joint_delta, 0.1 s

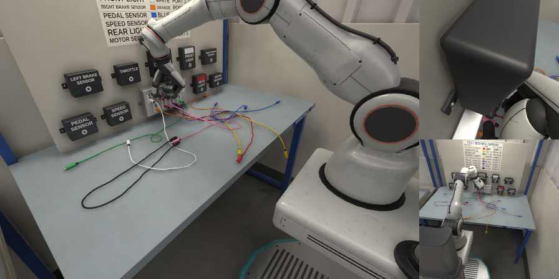R joints -1 49 58 -40 73 91, 848 -27 97, 31 33 -89, -6 -93 -37, 0, tips 24 54 155, 28 79 157, 9 65 88, -15 62 79, -32 60 71. Torso joints 488. Base. Camera 86 503 422, 57 -64 -52, -76 -65 -2

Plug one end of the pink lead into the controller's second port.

R500502495501500498501t507519490i502480487m500500500r500500500l500501500 B500500500
